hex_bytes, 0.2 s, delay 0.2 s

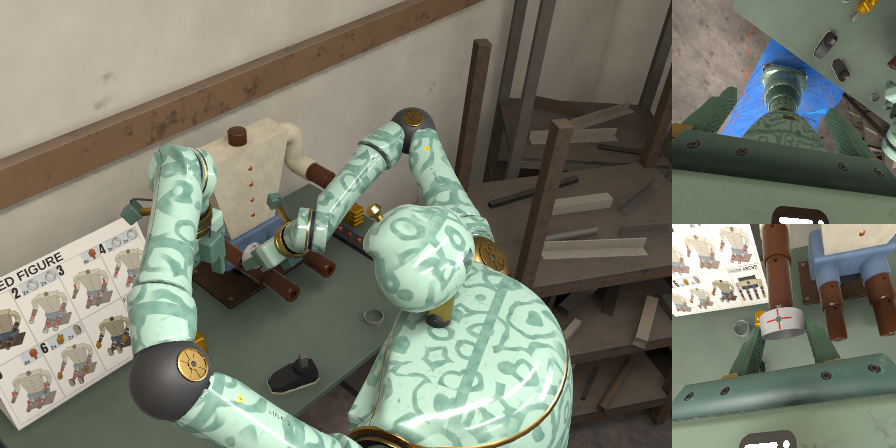R -137 969 1133, -54 71 45, 63 -1 77, 51. L -194 756 807, 0 100 0, 41 0 91, 110. Base. Camera 1268, 1 61 79, 100 -2 0

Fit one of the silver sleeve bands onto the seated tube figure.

7C47F08507C07C585092E800800800800800800000800800800
